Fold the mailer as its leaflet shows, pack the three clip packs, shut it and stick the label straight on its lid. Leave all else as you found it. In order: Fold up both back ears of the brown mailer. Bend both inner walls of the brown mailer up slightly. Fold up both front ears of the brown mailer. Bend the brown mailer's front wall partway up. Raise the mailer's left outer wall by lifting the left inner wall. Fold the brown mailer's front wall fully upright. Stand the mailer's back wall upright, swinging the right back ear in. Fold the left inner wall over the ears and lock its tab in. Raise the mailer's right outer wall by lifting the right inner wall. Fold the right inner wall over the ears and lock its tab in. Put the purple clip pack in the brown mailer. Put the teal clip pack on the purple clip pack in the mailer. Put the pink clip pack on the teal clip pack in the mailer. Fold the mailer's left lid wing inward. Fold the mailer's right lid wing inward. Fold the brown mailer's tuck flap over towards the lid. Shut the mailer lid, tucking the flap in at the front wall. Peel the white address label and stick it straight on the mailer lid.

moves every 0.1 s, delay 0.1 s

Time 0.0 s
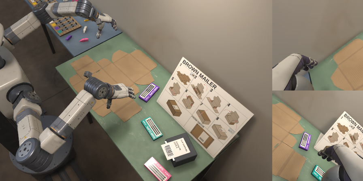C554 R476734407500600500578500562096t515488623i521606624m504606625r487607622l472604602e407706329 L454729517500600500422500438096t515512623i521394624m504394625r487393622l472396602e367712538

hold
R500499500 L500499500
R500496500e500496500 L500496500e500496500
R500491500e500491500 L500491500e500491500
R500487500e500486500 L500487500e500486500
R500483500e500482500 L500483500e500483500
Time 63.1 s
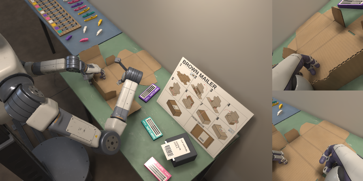C554 R477755454443581514553522582027t516517607i516576607m506544574r490540566l479539559e466726350 L437781472499600499419499441063t515490625i525406625m506419624r490460566l479460559e336747463

R513496496495521514500 L497522500r500499498l500500498
R511497497496518512500 Li499508501r500499498
R509498499497513509500 Lr500499498l500500498
R507500501498508506500 Lr500499497l501499498
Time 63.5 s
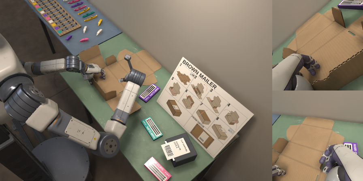C554 R481752452435570529569539561027t516517607i516576607m506544574r490540566l479539559e465727348 L437781472500600498419499441060t515489624i524408625m506419624r490459563l478460557e336747463

Lt500496501m501501501l501499498
L497523500t500498500i499506500m501500501
Lt500499500m501499501
Lt500499500r500500501l500501501
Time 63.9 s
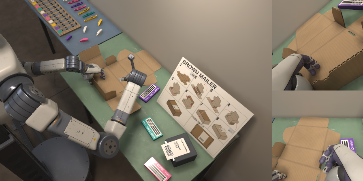C554 R482751452434567533571543555027t516517607i516576607m506544574r490540566l479539559e465727348 L437781472500600498419499441061t515490624i524408625m506419624r490458560l479459554e336747463

Lt500500501i499505501r500501502
Lm501498502l500501502
R504503503 Lr500501502
R505504504 Lt501494500i499507501m501500501
R505505504 Lt501491500i499508501m501501501r500499500
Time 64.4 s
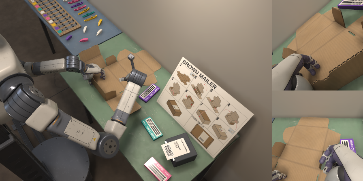C554 R482751452434567533571543555027t516517607i516576607m506544574r490540566l479539559e465727348 L437781472500600498419499441064t515493624i524408625m506419624r490460562l478461556e336747463

Lr500499499l500499499
hold
Lr500500499
Lr500500498l501500499
Rt501499502i500502504m500500502 Ll501500498
Rt502493511i501510513m499502518 Lr500499498
Rt503483516i503521516m498521540
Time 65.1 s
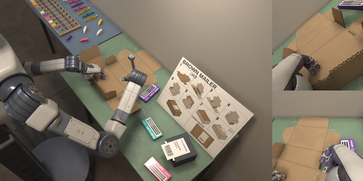C554 R483752452434567533571543555028t516517607i516577608m506544574r490540566l479539559e465727349 L437781472501600498419499441060t515489624i524408625m506419624r490459560l479460555e336747463

Rt497475513i507525511m499544545
Rt499479506i505514505m501554532
Rt498487500i504504501m502538513
Rt499495500i502502500m502524502
